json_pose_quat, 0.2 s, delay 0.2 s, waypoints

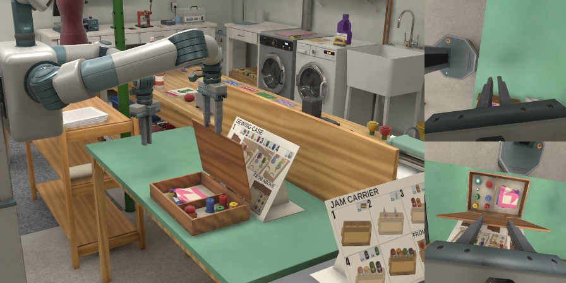R 629 -233 315, 1 0 -100, 0 100 0, 70. L 505 97 178, 0 0 -100, 94 34 0, 14. Base. Camera -287 -1818 913, 47 82 -34, 87 -50 0
{"right": {"position": [0.629, -0.233, 0.315], "rotation": [0.004, 0.001, 1.000, -0.001], "gripper": 0.070}, "left": {"position": [0.505, 0.097, 0.178], "rotation": [0.001, 0.575, 0.818, 0.001], "gripper": 0.014}, "base": [0.000, 0.000, 0.000]}

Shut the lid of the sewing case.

{"right": {"position": [0.534, -0.231, 0.275], "rotation": [-0.004, -0.002, 1.000, 0.000], "gripper": 0.066}, "base": [0.000, 0.001, 0.000]}
